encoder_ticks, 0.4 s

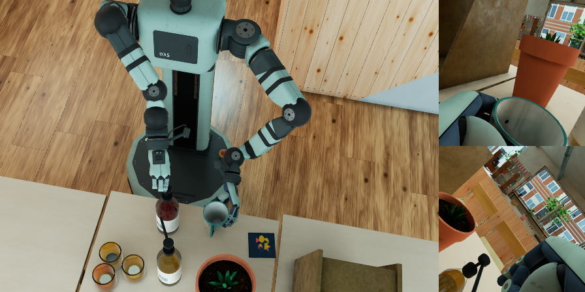R joints 137 -9 42 84 30 7 -5, 620 74 350, 33 8 -94, 90 26 34, 0, tips 18 37 68, 15 41 105, 5 37 63, -8 34 56. L joints 79 46 36 105 -56 56 -24, 553 227 104, 73 -54 -42, -60 -80 0, 74, tips 12 7 104, 17 -81 106, 3 -78 105, -10 -77 102. Torso joints 745. Camera 1346 271 1715, -55 -4 -83, -17 98 6
3604,1940,2521,3009,2388,2123,1996,0,18,37,68,15,41,105,5,37,63,-8,34,56,2950,2573,2453,3245,1408,2689,1770,74,12,7,104,17,-81,106,3,-78,105,-10,-77,102,745

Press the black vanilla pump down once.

3572,1930,2516,2963,2386,2124,2008,0,18,37,68,15,40,105,5,37,62,-9,34,56,2987,2590,2464,3246,1486,2623,1822,59,12,-14,107,17,-75,107,3,-68,104,-10,-74,102,745
